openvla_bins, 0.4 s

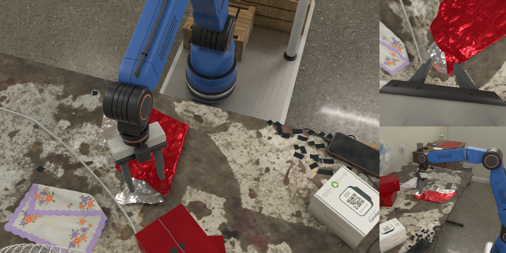R -113 138 1263, 8 69 72, 90 -36 25, 72. Camera 1914, 0 -56 -83

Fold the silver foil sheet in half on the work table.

121 138 123 126 149 150 137
